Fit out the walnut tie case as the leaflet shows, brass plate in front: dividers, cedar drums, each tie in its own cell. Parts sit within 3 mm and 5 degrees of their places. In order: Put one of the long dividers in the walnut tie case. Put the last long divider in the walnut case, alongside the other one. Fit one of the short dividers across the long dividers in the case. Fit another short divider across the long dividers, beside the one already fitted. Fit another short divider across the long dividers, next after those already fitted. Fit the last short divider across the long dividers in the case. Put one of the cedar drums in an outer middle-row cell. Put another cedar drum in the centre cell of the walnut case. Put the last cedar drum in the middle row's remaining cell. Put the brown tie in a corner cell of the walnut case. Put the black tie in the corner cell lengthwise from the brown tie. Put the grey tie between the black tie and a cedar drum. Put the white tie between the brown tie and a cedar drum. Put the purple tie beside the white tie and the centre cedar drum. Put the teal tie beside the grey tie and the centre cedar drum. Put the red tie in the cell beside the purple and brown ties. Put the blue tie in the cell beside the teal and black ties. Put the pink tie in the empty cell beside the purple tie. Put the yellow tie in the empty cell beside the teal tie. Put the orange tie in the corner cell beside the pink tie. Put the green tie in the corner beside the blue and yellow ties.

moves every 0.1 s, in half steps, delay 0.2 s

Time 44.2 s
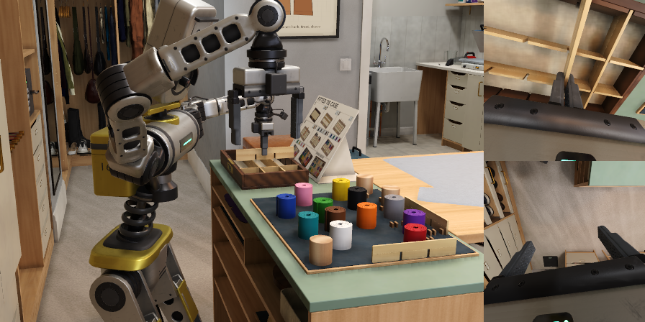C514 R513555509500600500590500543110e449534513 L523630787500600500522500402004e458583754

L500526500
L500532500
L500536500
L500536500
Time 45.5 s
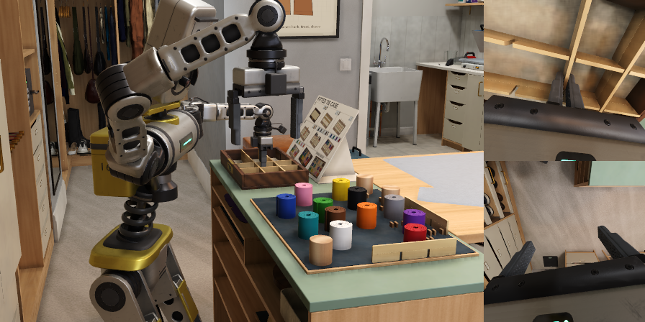C514 R513555509500600500590500543110e449534513 L522643787500600500522500402018e458583754

L500496500
L500474500
L504448498500502500500
L515422495500508500500e516500500
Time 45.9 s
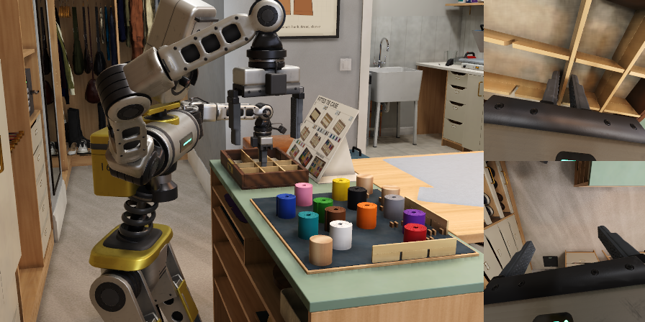C514 R513555509500600500590500543110e449534513 L522641787500600500522500402018e458583754

L531410492499516501510e537498501
L552420487500524500500
L567438482500532500500
L574454480500538500500
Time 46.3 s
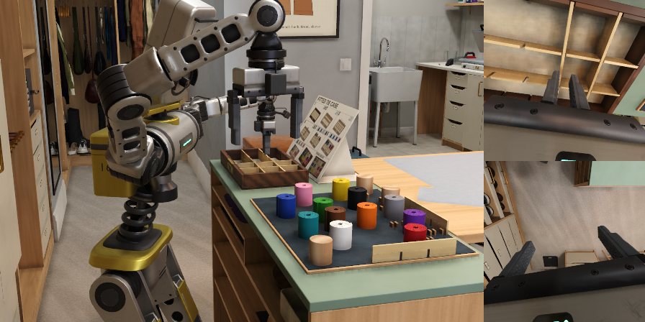C514 R513555509500600500590500543110e449534513 L528624785500600500511500401028e464582754

L571464480500536500500
L557472484500528500500
L540480490500520500500
L520490496500512500500
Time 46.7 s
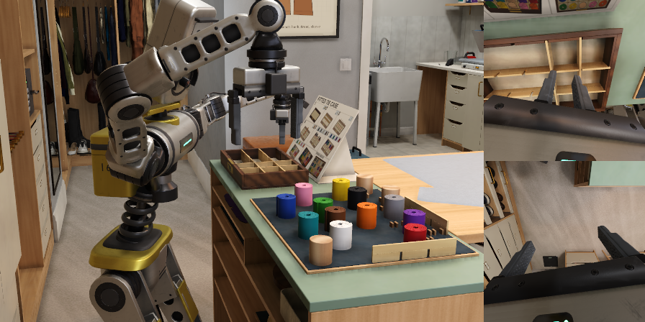C514 R513555509500600500590500543110e449534513 L543615781500600500486500401028e479579752

L507498498
hold
L500500500
hold
B500500494
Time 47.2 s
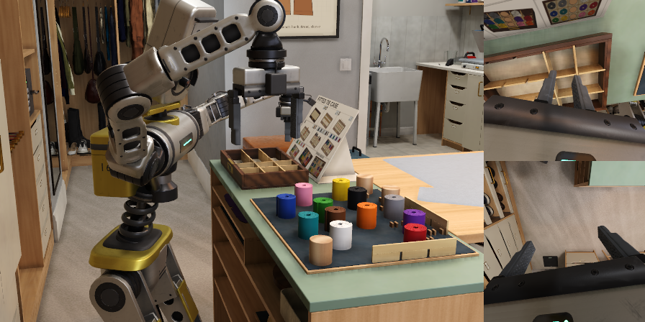C514 R513555509500600500590500543110e449534513 L545614781500600500481500402028e482578751

B500500483
B500500470
R500500497 L503500497 B500500459
R499500499 B500500449
R499500499 L501500499 B500500440
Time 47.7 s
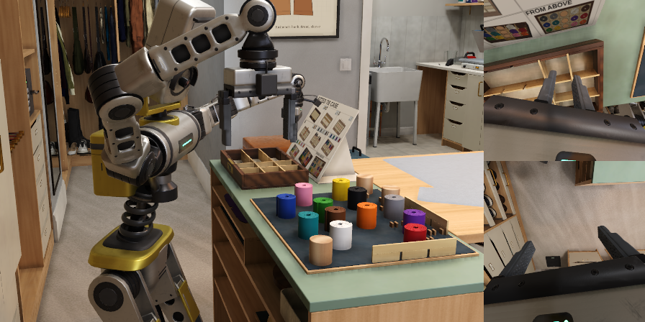C514 R505555504500600500593500537110e440534512 L555614774500600500475500403028e492578747

R499500499 B500500432
R499500499 L501500499 B500500427
R499500499500502500500 B500500423
B500500421
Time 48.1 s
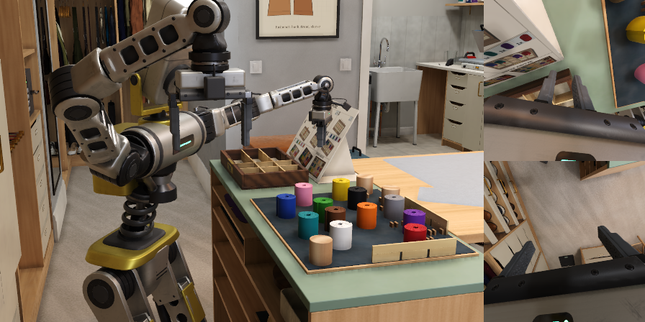C514 R481555494500600500598500520110e417534514 L580614750500600500458500409028e515578734

B500500421
B500500424
B500500428
B500500434
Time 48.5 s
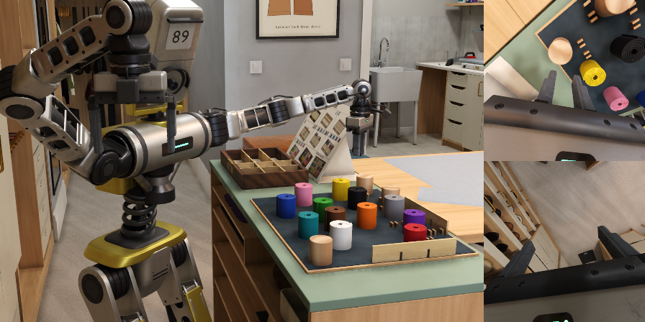C514 R449555487500600500600500496110e391534522 L604614713500600500438500422028e537578714

B500500442
R501500501 B500500451
L500500503 B500500462
B500500474
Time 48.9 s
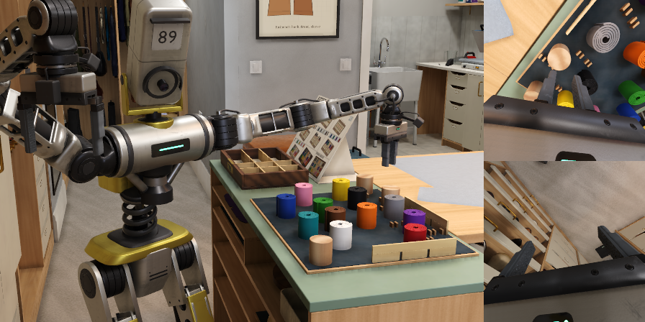C514 R422555488500600500597500477110e374534532 L618614680500600500424500435028e551578695

L500500503 B500500486
R503500500500498500500 L499500504
hold
hold
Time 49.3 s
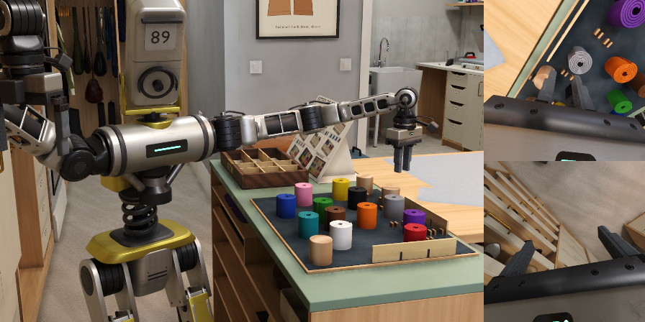C514 R413555489500600500596500470110e369534536 L621614668500600500420500440028e554578689

hold
R500500500
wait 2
L509508487500508500500
L519518472500518500500
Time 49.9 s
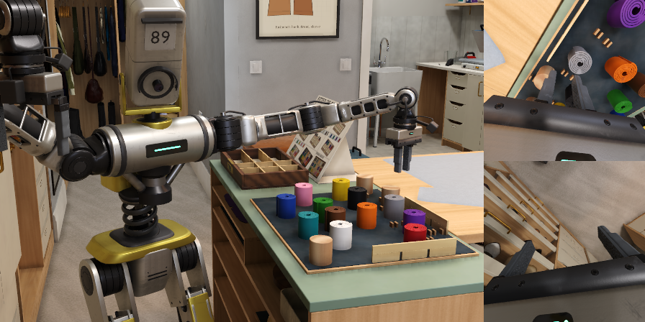C514 R414555489500600500596500471110e369534535 L621614669500600500420500440028e554578689

L530526454500526500500
L538532445500532500500
L540534442500536500500
L539534444500534497500
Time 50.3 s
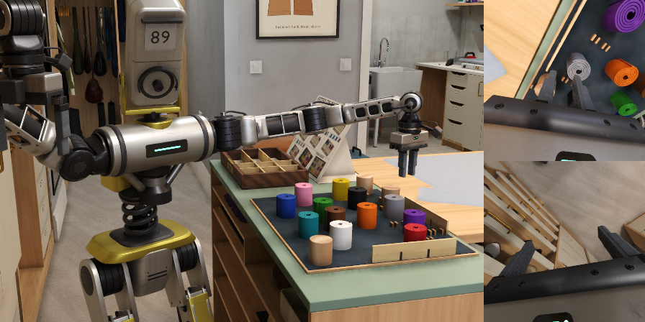C514 R414555489500600500596500471110e369534535 L625618662499600500412499452028e559578680

L530530454500528497500
L521522470500520500500
L510512485500510500500
L505504494
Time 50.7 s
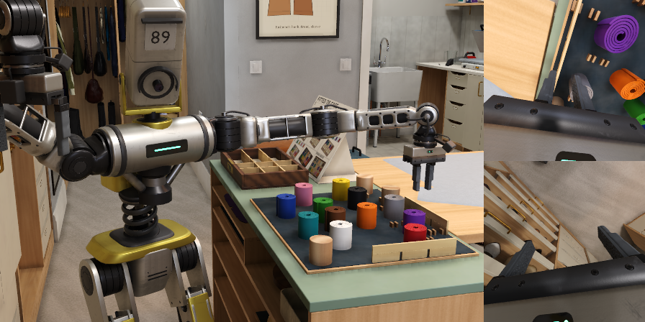C514 R414555489500600500596500471110e369534535 L632625651500600500404500473028e563578667

hold
hold
L500520503
L503542505
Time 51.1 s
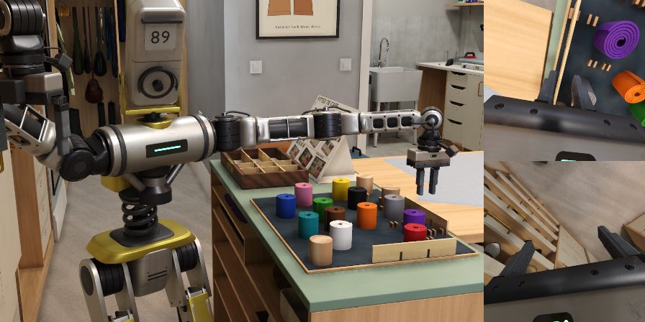C514 R413555489500600500596500471110e369534535 L633626650500600500403500476028e563578665

L503560505
L501566501
L500556500
L500540500
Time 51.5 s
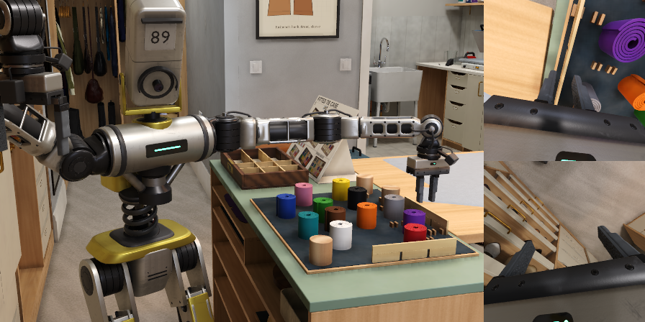C514 R414555489500600500596500471110e369534535 L634636651500600500403500476028e563583665

L500520500
hold
hold
L500500500500500500472
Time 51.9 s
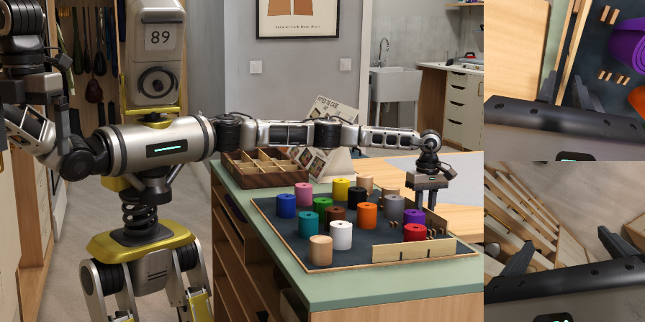C514 R414555489500600500596500471110e369534535 L634643651500600500403500476028e563585665

hold
hold
hold
hold
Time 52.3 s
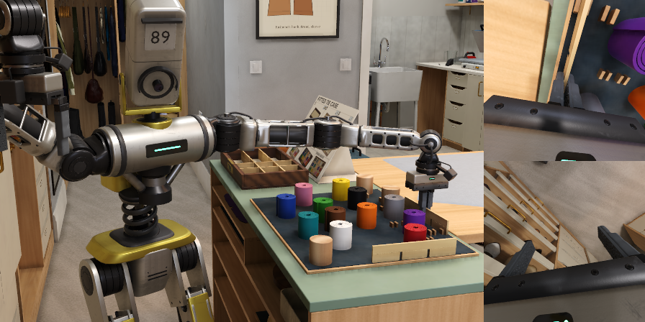C514 R414555489500600500596500471110e369534535 L634643651500600500403500476004e563585665

hold
L500476500
L497448500
L493418505500498500500
L488408513500494500500
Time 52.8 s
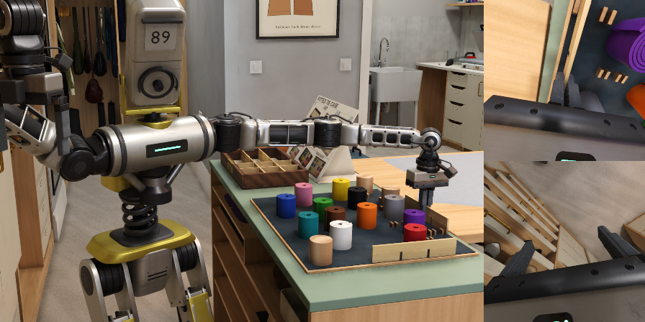C514 R414555489500600500596500471110e369534535 L634638651500600500403500476004e563583666

L468428536500486500500
L447458560500478500500
L433480576499472501500
L427492580499470501500
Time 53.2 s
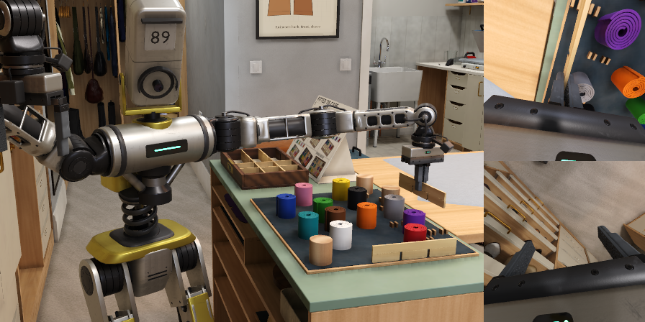C514 R414556489500600500596500471110e369534535 L628623658501600500406501467004e559579680

L426496581500470503500
L426496581500470503500
Re500500500 L426498581499470501500e430510577
L428498578499470501500e430514567
